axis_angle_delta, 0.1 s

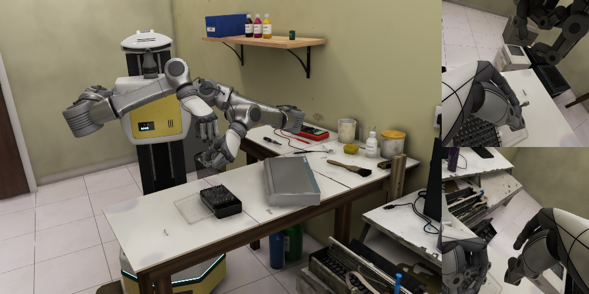R 636 151 257, 0 0 -100, 89 46 0, 6, tips 17 35 122, 19 68 124, 6 47 80, -11 43 71. L 575 139 167, -14 -84 -53, -96 0 26, 0, tips 19 -44 122, 20 -58 123, 7 -48 70, -11 -45 62. Base. Camera 1689 17 649, -92 15 -36, 19 98 -6

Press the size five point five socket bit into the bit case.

right position: -1.0 2.8 -4.0; rotation: -0.05 0.01 1.00 2.0; gripper: 0.5; thumb: 0.0 0.0 0.0; index: 0.0 -0.1 0.0; middle: 0.0 0.0 0.0; ring: 0.0 0.0 -0.1
left position: 0.6 4.4 -0.7; rotation: -0.72 0.08 0.69 13.1; thumb: 0.0 -0.4 -0.2; index: 0.1 0.5 -0.2; middle: 0.0 0.1 0.0; ring: 0.0 0.0 0.0
base: 0.0 0.0 0.0
